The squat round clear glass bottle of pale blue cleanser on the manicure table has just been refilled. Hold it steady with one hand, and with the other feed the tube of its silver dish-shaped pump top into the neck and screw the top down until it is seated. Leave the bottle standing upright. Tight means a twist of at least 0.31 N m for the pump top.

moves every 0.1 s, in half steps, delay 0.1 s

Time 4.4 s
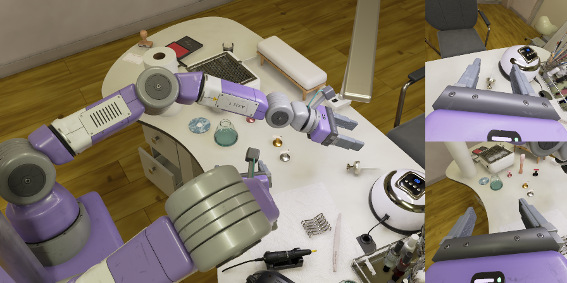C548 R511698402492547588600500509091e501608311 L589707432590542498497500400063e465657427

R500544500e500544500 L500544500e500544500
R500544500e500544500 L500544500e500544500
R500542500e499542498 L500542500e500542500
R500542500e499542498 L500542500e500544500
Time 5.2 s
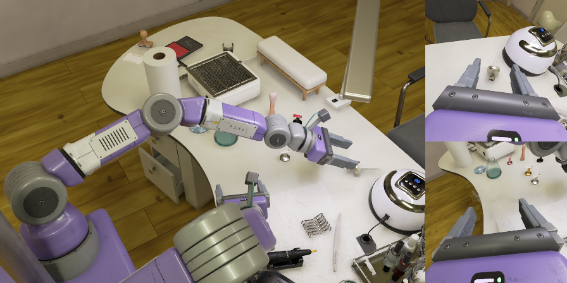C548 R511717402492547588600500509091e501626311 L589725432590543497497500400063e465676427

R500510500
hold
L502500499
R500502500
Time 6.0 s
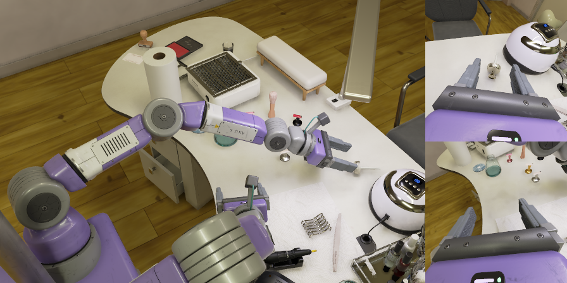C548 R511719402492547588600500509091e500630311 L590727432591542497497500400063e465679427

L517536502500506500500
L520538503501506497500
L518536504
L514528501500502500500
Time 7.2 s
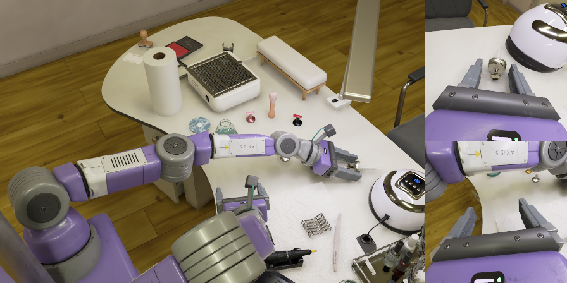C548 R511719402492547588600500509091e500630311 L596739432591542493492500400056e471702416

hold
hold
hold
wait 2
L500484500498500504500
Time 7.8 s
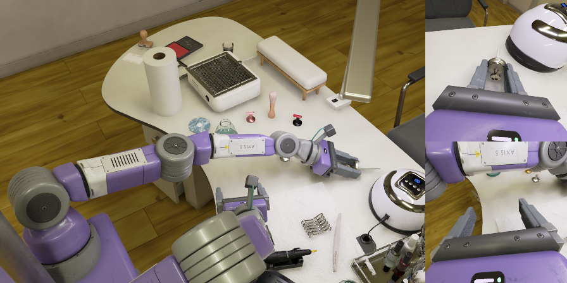C548 R511719402492547588600500509091e500630311 L596739432591542493492500400037e471702416

L497462499496498509500
L482442505491498517500
L459440514486496524500
L428452527481492536500
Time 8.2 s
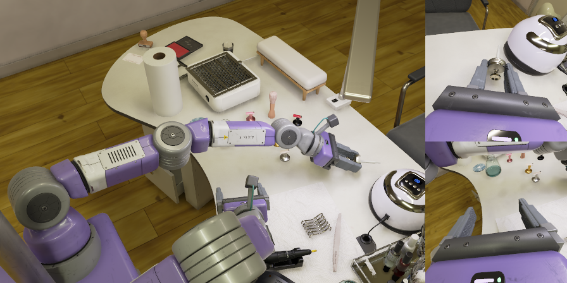C548 R511719402492547588600500509091e500630311 L593731433587549492494495400037e470695420

L399468536479490544500
L384476543478488547500
R500500504 L381478542479486549500
R502502520501494502500 L381474542479484549500
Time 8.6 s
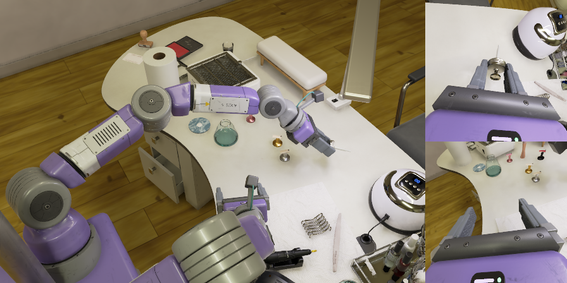C548 R511719402492547588600500509091e500630311 L572724441569572490507480402037e460675433

R503502542504488502500 L381472542482482549500
R506504572508482502500 L381474542485482550500
R507502597511476503500 L380472540485482550500
R508504612512470505500 L379470543486480549500
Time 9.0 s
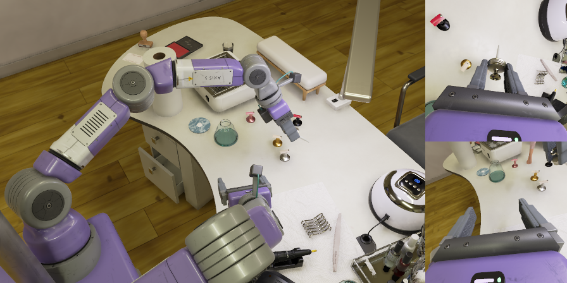C548 R512719414482543588598501520091e504635316 L547718449542590488528474408037e451664438

R510504619514468504500 L379470543491478549500
R511506618515470503500 L383470541494478550500
R508508615516472505500 L385470540495478549500
R498524602512478505500 L392470536498480545500
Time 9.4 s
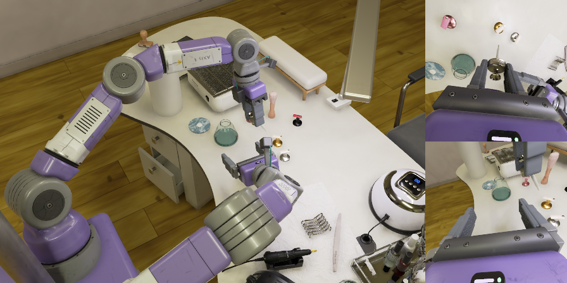C548 R514720439461533586591501542091e509651335 L522712459511598486551482416037e446657439

R489542587508484502500 L402472534500482541500
R486544561 L423478527500486532500
R488538536503498501500 L448484518501490522500
R494520517 L472492507501496513500
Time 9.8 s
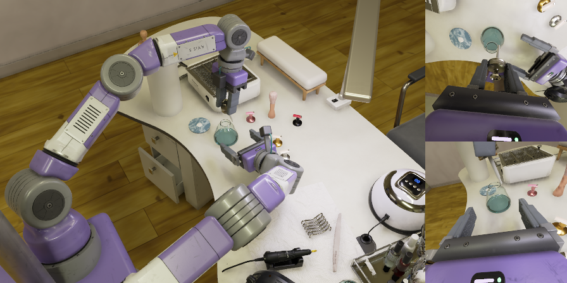C548 R511728455451529582586500551091e508670351 L503707465487598486564497423037e445655439

R498508505
hold
hold
R492504514
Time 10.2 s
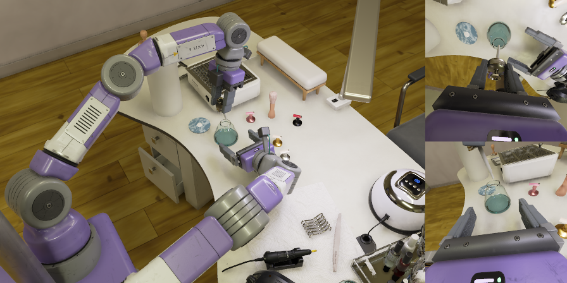C548 R511730456451528583586500551091e508673353 L501706466483597486565500424037e445655438

R482510529
R478512533502500499500 L501500502
R481508531
R482508529
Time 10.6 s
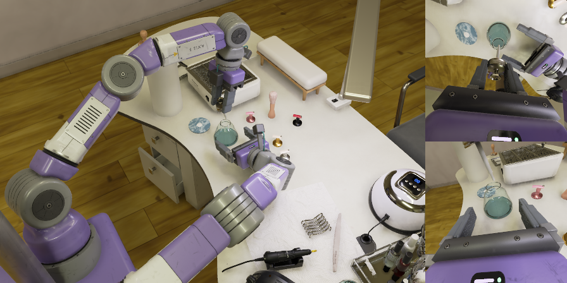C548 R507732461451528583586500551091e506676356 L501706466483597486565500424037e445655438

R482510529
R483510528
R485508527
R485508527
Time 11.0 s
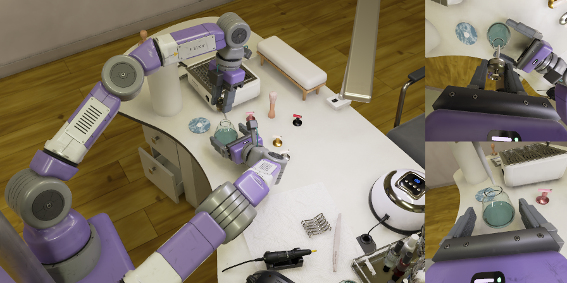C548 R504734467451528583586500551091e503680360 L501706466483597486565500424037e445655438

R486508524
R492506514
hold
hold
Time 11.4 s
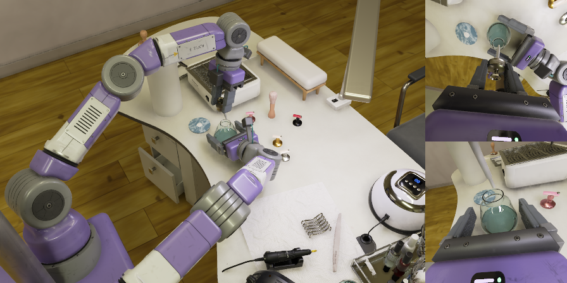C548 R501735471451528583586500551091e500684364 L501706466483597486565500424037e445655438

R500498500500502500460
R500500500500502500460
R500500500500500500460
hold
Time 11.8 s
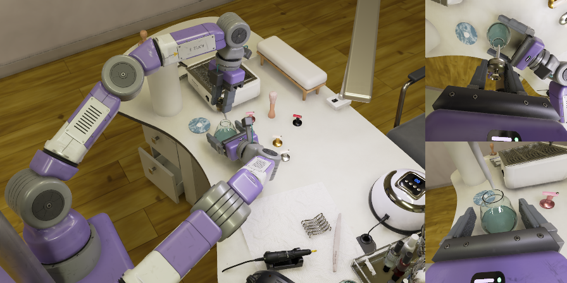C548 R501735471452528583587500550085e500683363 L501706466483597486565500424037e445655438

R500500500500500500471
hold
hold
hold
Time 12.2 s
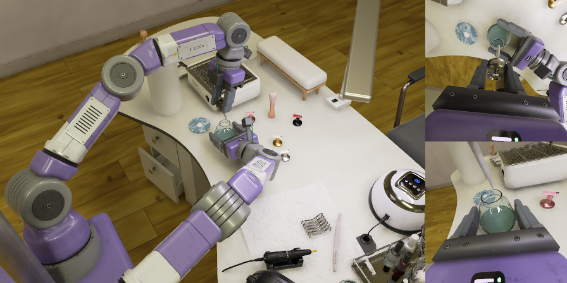C548 R501735471452528583587500550074e500683364 L501706466483597486565500424037e445655438

hold
hold
L499504498500492500500
L498510497499484503500
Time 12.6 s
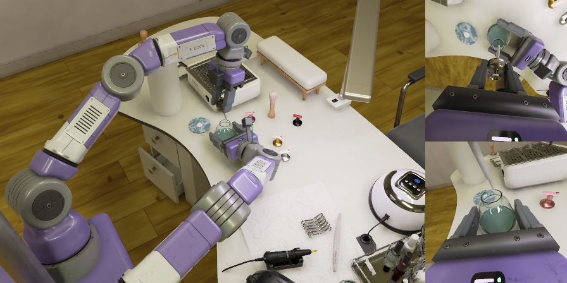C548 R501735471452528583587500550073e500683364 L501706466483597486565500424037e445655438

L497516495500474504500
L499522494500468504500
L501524497501464502500
L503524501502464499500e491496505
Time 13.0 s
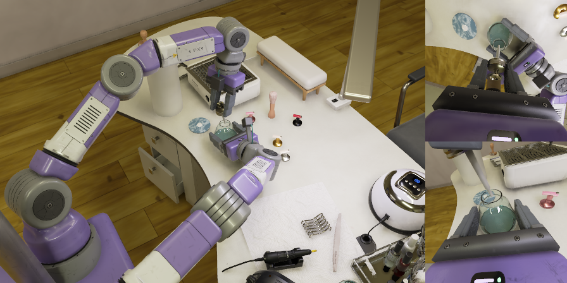C548 R501735471452528583587500550073e500683364 L501710465484597482579502439037e444656439

L504524502502464499500
L505524502499464498500
L505526504499462498500
L505526504500462500500
